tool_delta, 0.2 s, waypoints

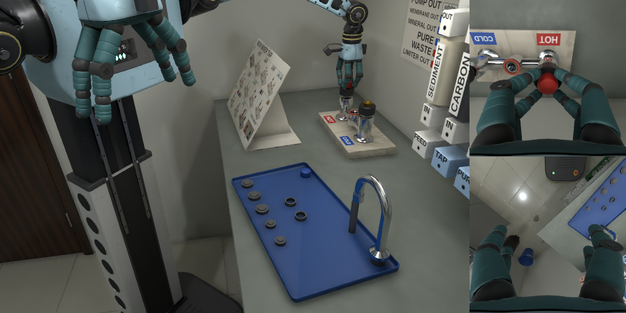R -126 141 411, 0 100 0, 61 0 79, 112, tips 19 -66 131, 19 66 131, -19 66 131, -19 -66 131. L 352 425 1160, 0 100 -1, -10 1 99, 17, tips 18 17 131, 19 -17 131, -19 -16 131, -19 16 131. Base. Camera 586, -4 51 86, 100 7 0

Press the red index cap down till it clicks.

R500500500 L501501488500500500501t500500500i500500500m500499500r500502500
